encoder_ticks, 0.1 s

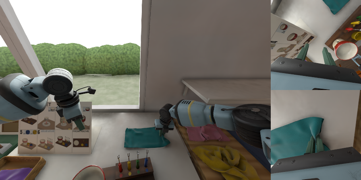R joints 115 23 -120 71 102 -61 45, 589 -179 14, 1 1 -100, -1 -100 -1, 7. L joints 114 50 -74 111 91 -103 4, 476 245 255, 9 2 -100, -83 -55 -8, 48. Torso joints 429. Base. Head 0 29. Camera 192 0 576, 88 0 -48, 0 -100 0
3354,2304,679,2853,3206,1353,2564,7,3344,2618,1207,3315,3079,874,2094,48,429,0,0,2048,2049,2373

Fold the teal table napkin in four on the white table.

3349,2304,677,2849,3207,1354,2561,7,3345,2617,1207,3313,3079,873,2094,48,429,0,0,2048,2050,2374
